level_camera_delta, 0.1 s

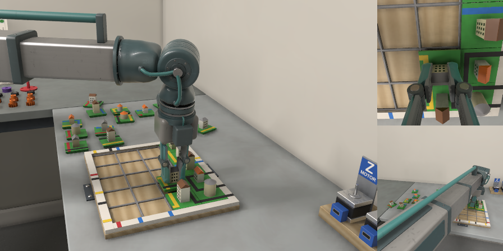R -23 358 627, -5 99 11, 93 0 36, 18. Base. Camera 404, 1 38 93, 100 -2 0

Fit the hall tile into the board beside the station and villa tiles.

R501507499500500500482 B500500500
